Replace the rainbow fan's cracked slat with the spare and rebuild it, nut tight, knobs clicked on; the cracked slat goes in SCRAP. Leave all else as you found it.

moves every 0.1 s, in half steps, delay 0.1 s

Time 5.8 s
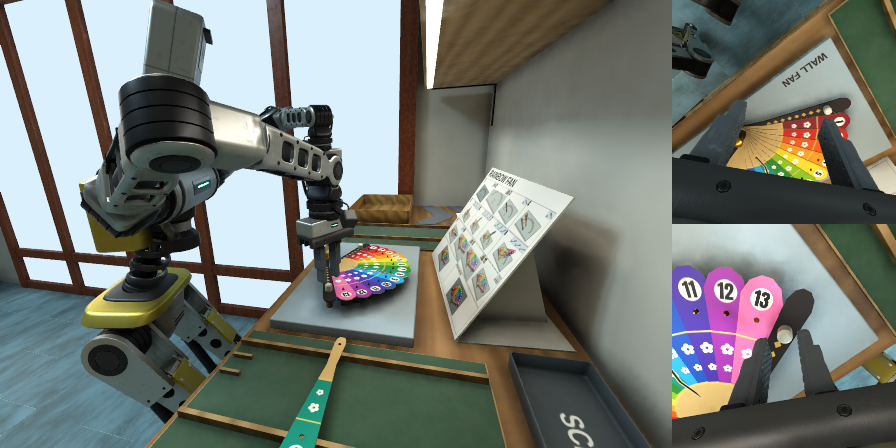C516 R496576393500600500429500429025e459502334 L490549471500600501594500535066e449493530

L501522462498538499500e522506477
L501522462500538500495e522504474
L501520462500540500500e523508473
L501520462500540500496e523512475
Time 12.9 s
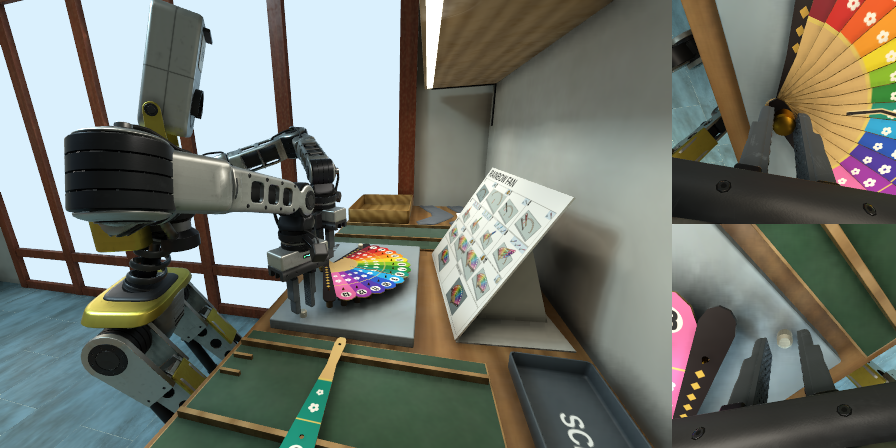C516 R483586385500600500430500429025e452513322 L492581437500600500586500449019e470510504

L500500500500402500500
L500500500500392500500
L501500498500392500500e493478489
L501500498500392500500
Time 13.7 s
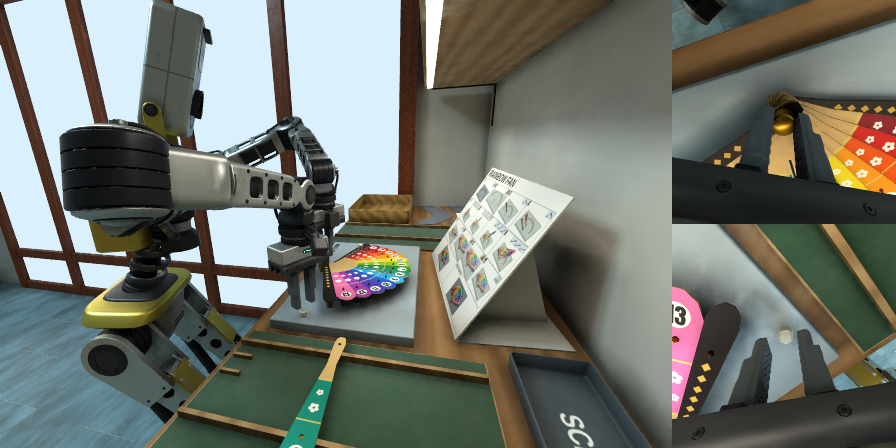C516 R483585385500600500430500429025e452513322 L492581437500600500556500583019e467501499

L503500500498390499500
L503500500500390500500e489474482
L503500500500392500500
L503500500501392498500e486472480
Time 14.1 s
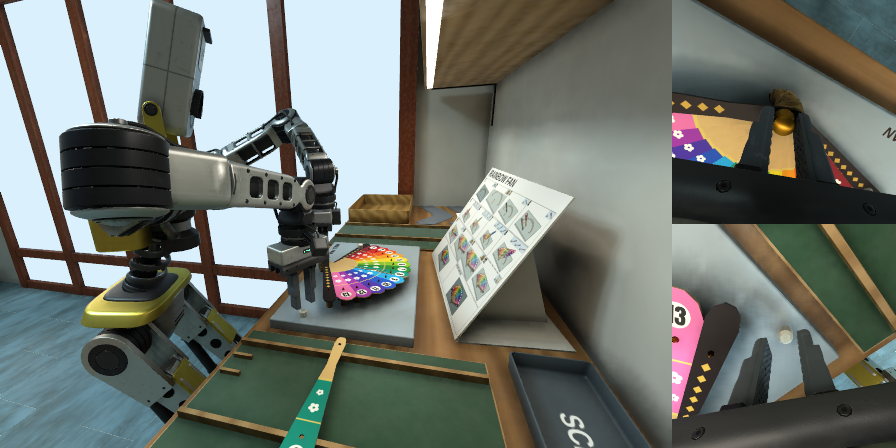C516 R483585384500600500429500429025e452513322 L492581437499600500480500598019e464495496

R500500500 L503500503501390498500
L503500503500390500500
L503500503500392500500e492486488
L503500503501392498500
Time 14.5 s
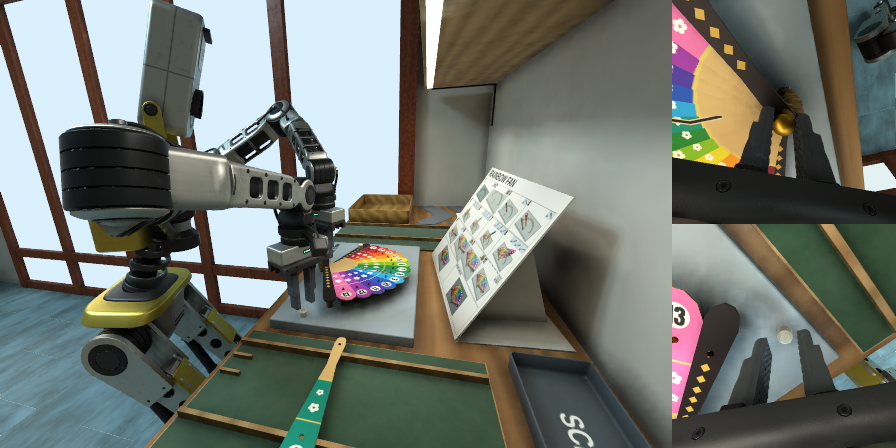C516 R483585384500600500430500429025e452513322 L492581437500600499416500554019e462491492

L503500503501398498500
L502500504501434498500
hold
hold
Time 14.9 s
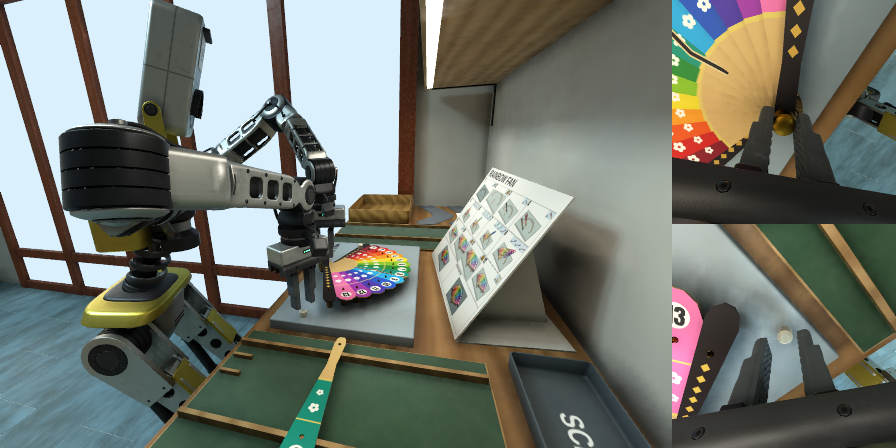C516 R483585384500600500430500429025e452513322 L492581436500600499400500498019e460488490

hold
L500500500500500500500
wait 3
L500500503500548500511
L500500503500592500500
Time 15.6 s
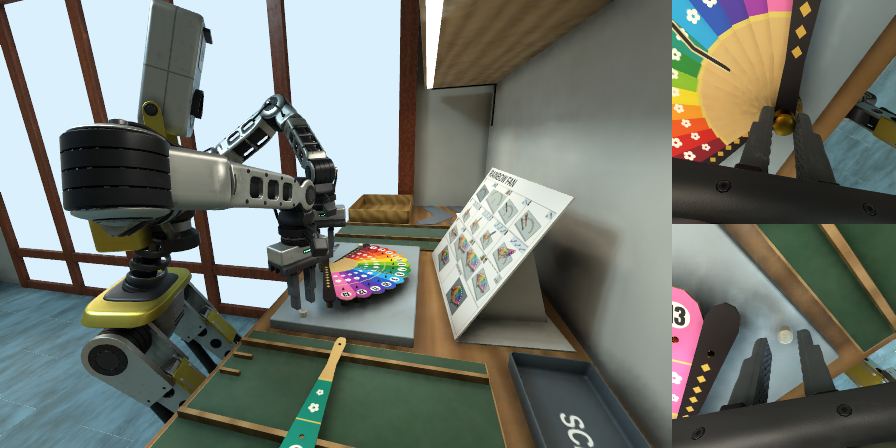C516 R483585384500600500430500429025e452513322 L492581436500600499400500501019e461489491

L500500503500610500500e516526524
L500500500501612498500
L498500499501612498500
L499502502500612500500e513528519
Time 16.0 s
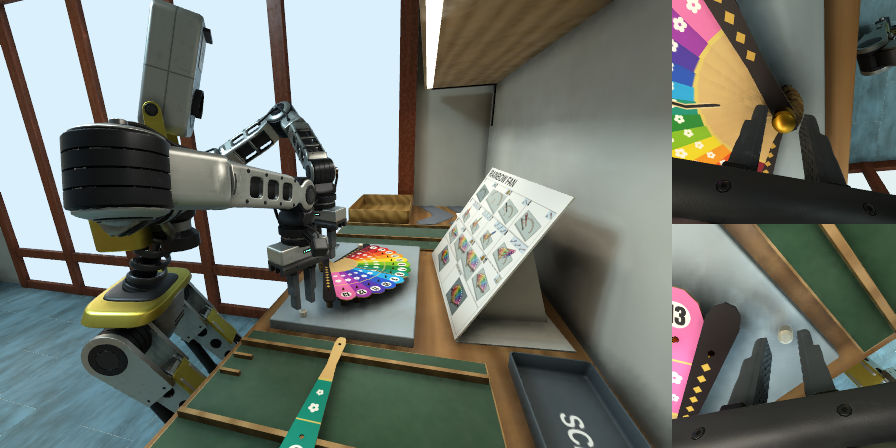C516 R483585384500600500430500429025e452513322 L492581437501600500431500573030e464495496

L500502500500612500500
L500500500500612500500
L500500500502612501500e511524512
L500500500502610501500
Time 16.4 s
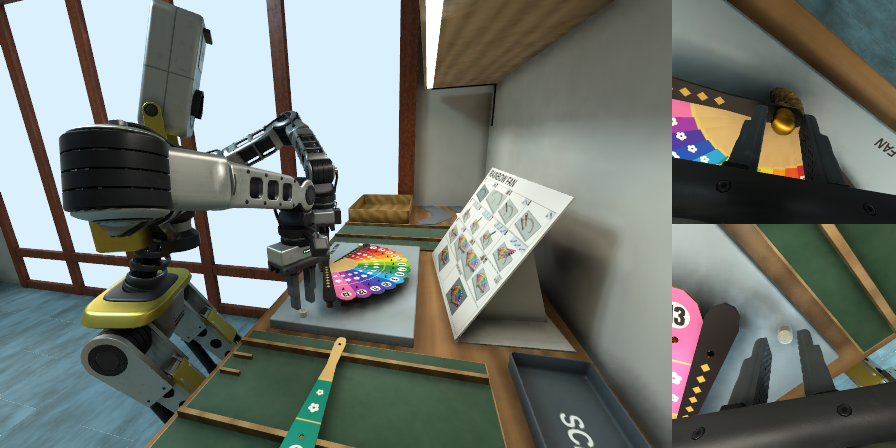C516 R483585384500600500430500429025e452513322 L492581437500600500507500600030e467501500

L501500498500612500500
L500500500500612500500e507520511
L500500500500612500500
L498500499500612500500
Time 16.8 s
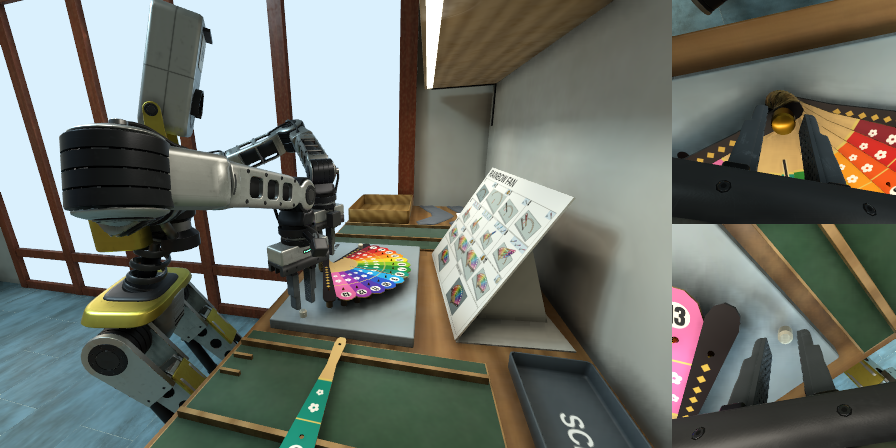C516 R483585385500600500430500429025e452513322 L492581437500600500578500563030e469506502

L500502500500612500500e504516508
L499500502500612500500
L500500500501612498500
L500500500500610500500e503516505
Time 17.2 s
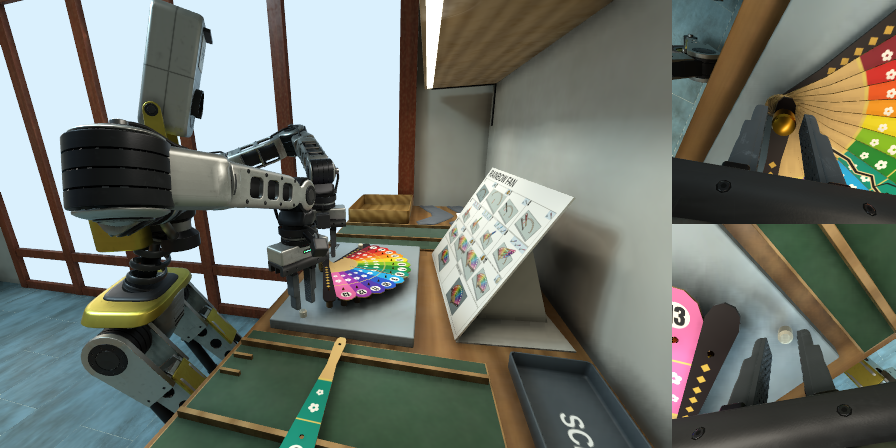C516 R483585384500600500430500429025e452513322 L492581437500600500599500486030e470510504

L500500500500610500500
L500500500500612500500
L500502500500612500500e503514505
L500500500500612500500
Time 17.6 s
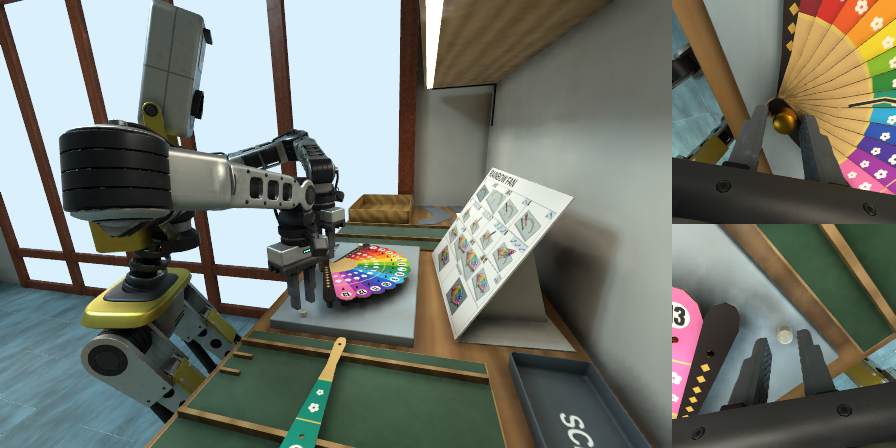C516 R483585384500600500430500429025e452513322 L492581437500600500557500418030e470514505

L500500500500612500500
L500500500500612500500e502512504
L500500500500612500500
L500500500498612499500
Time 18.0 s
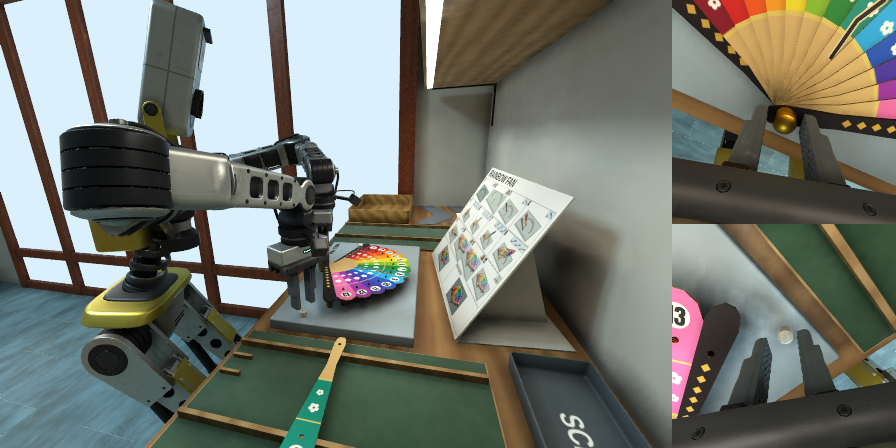C516 R483585384500600500429500429025e452513322 L492581437500600500479500402030e471516505

L500500500500612500500e502510501
L500500500500604500500
L501500498500566500500
L500500500500524500500
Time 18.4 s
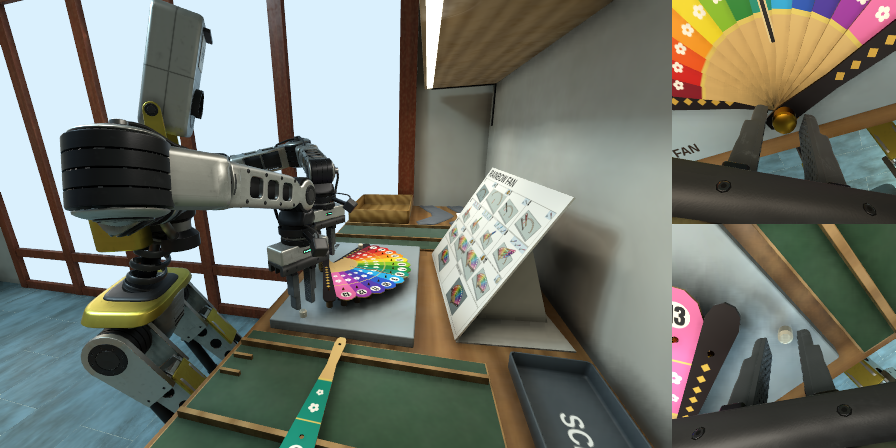C516 R483585384500600500430500429025e452513322 L492581437500600500417500444030e471519506

L500500500500504500500
hold
hold
L500500500500454500485e498490499
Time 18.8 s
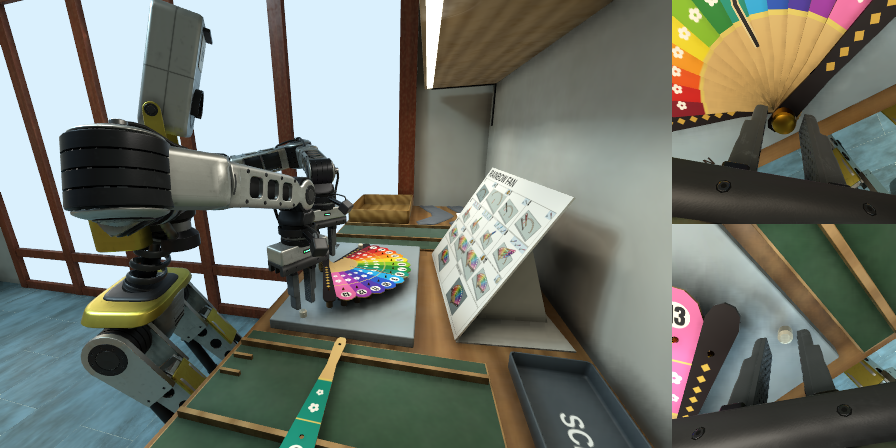C516 R483585384500600500430500429025e452513322 L492581437500600500414500448030e471519506

L500500500500408500500
L500500500500390500500
L500500500500388500493e498486496
L500500500500388500500
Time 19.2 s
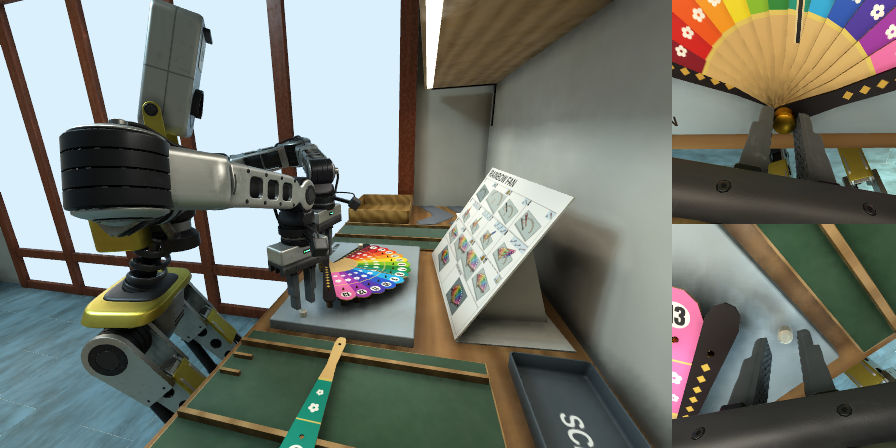C516 R483585384500600500430500429025e452513322 L492581437500600500471500404019e471517505

L500498500500388500504e497484497
L502500501500388500500
L502500501500388500500e497482495
L502500501500388500500
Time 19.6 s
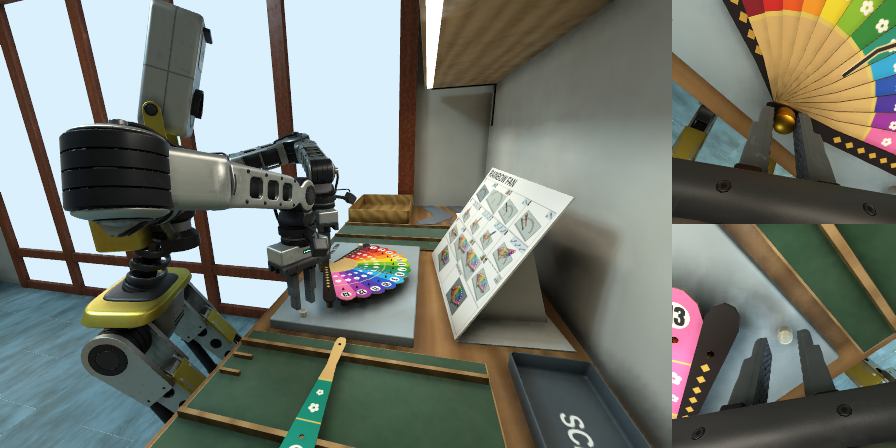C516 R483585384500600500429500429025e452513322 L492581437500600500550500414019e470513505

L502500501500388500500
L502500501500388500500e495482496
L500500503500388500500
L500500503500388500500
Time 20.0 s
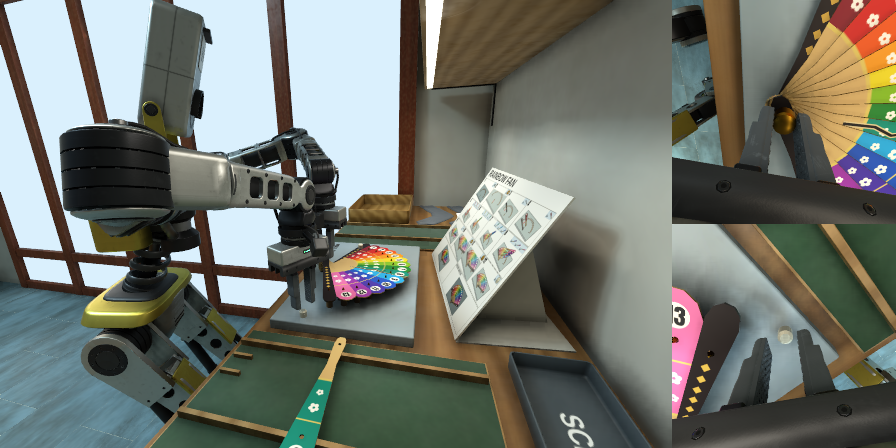C516 R483585384500600500430500429025e452513322 L492581437500600499598500478019e470510504

L500498503500388500500e495478490
L500500503502388501500
L499500502502388501500e493476489
L499500502500388500500
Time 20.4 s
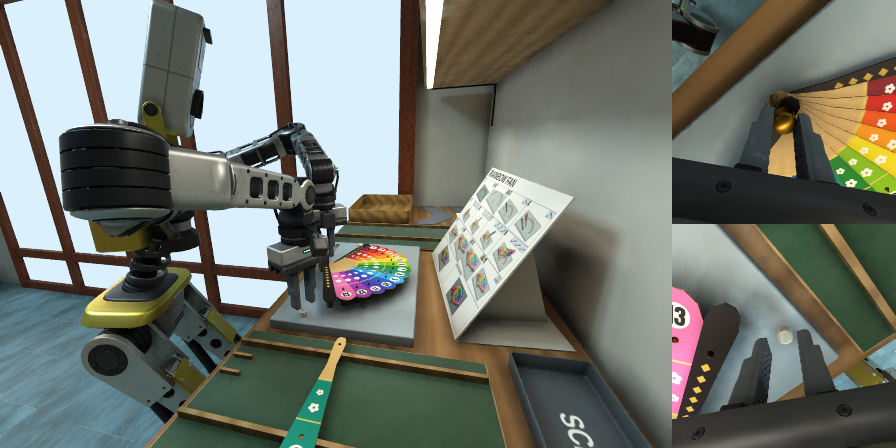C516 R483585384500600500430500429025e452513322 L492581437500600500582500557019e468506502

L499500502500388500500e492476491
L499500502500388500500
L499500502500388500500e490474487
L499500502499388502500
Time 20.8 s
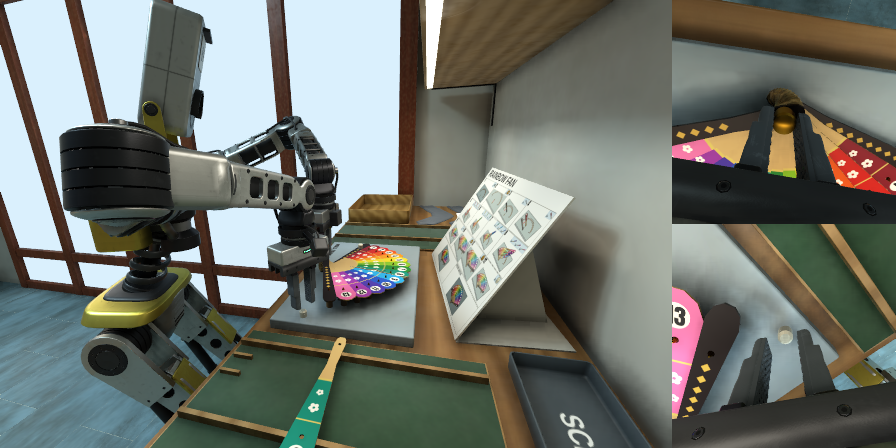C516 R483585384500600500430500429025e452513322 L492581437501600500514500599019e467501500

L499500502499388502500e489474485
L499500502499388502500
L497500500500388500500
L497498500500388500500e487472478
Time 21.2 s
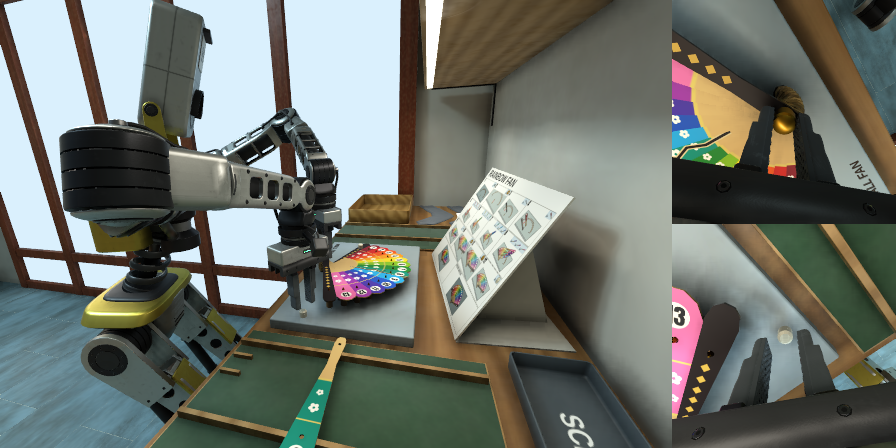C516 R483585384500600500430500429025e452513322 L492581437500600500437501578019e465496497

L498498499500388500500
L498498499500388500500e484470473
L500500500500396500500
L500500500500434500500
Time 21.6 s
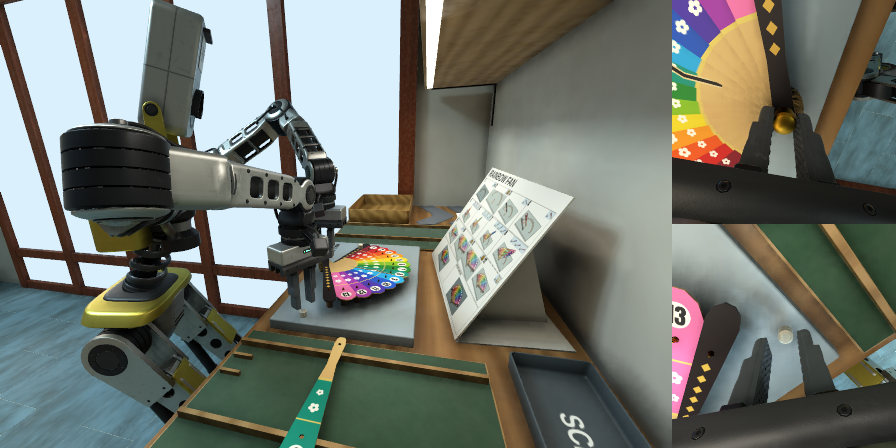C516 R483585384500600500430500429025e452513322 L492581437500600500400500509019e461490491

hold
L500500500500496500500
hold
hold
L500500500500546500511e505508510
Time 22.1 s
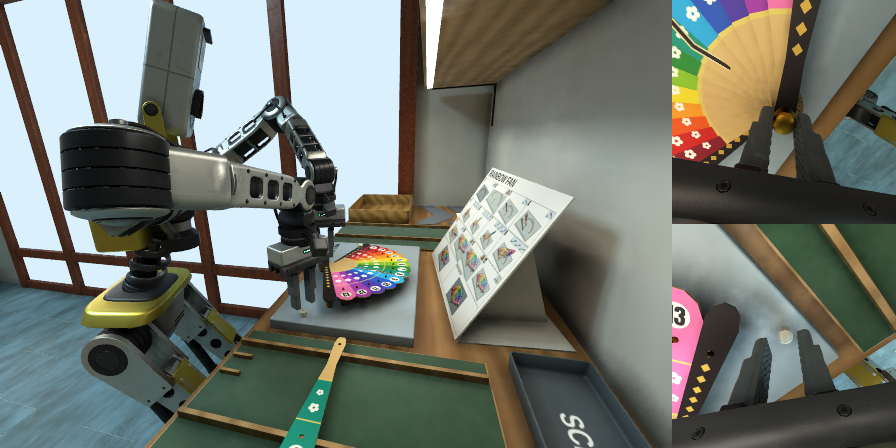C516 R483585384500600500430500429025e452513322 L492581437500600500400500497019e461489491

L500500500500592500500
L500500500500612500500e516526524
L500500500500612500500
L498500499500612500500
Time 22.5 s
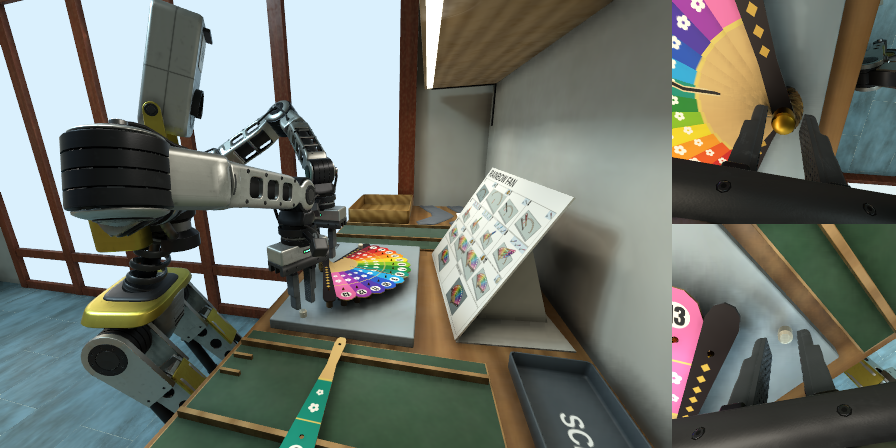C516 R483585385500600500430500429025e452513322 L492581437501600500418501557030e464494496

L500500500500610500500e511526518
L500500500500612500500
L500500500500612500500
L500500500500612500500e511524512
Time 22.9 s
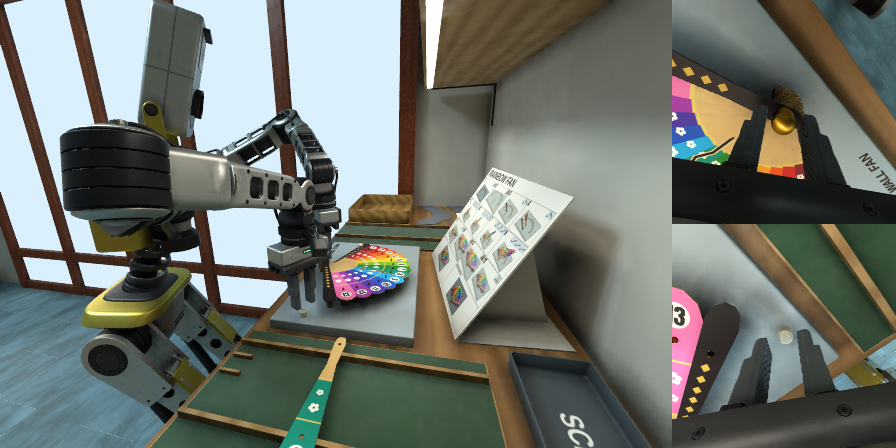C516 R483585384500600500430500429025e452513322 L492581437500600499486501599030e467501500

L502500501501612498500
L500500500501612498500
L500500500502610501500e506522508
L500500500502610501500
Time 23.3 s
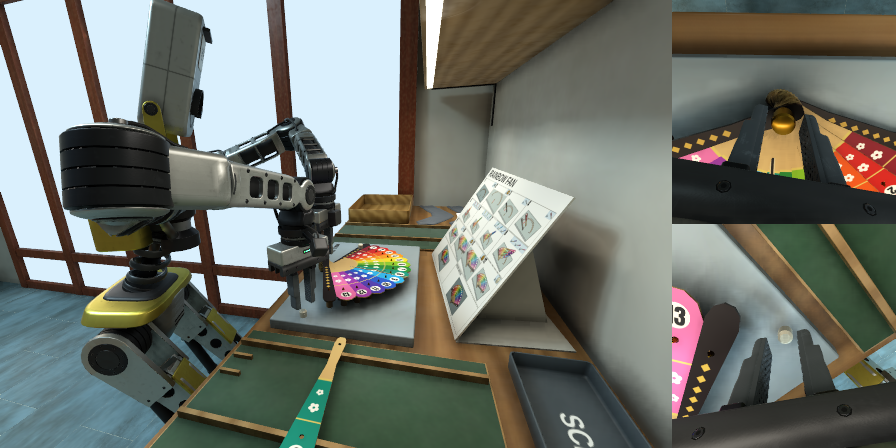C516 R483585384500600500429500429025e452513322 L492581437500600500563500577030e468505502

L500500500500612500500e505518507
L500500500500612500500
L500500500500612500500e505518507
L500500500500612500500
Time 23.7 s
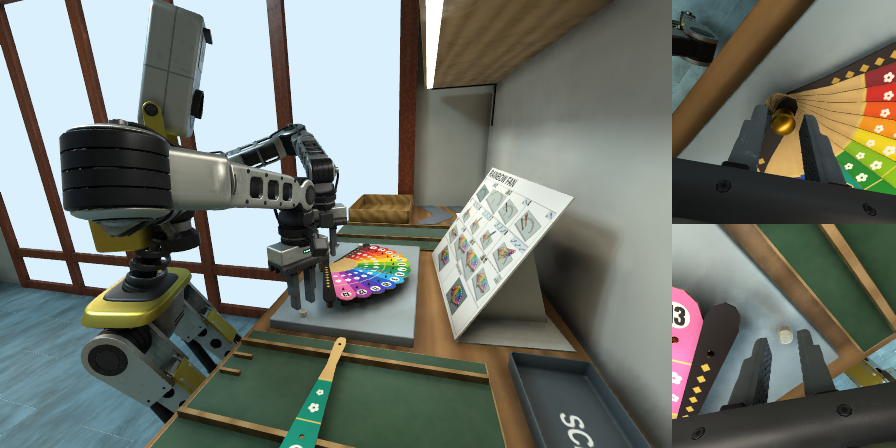C516 R483585384500600500430500429025e452513322 L492581437500600500600500507030e469509504

L500500500500612500500e503516505
L500502500500612500500
L501500498500612500500e503514503
L500500500500612500500
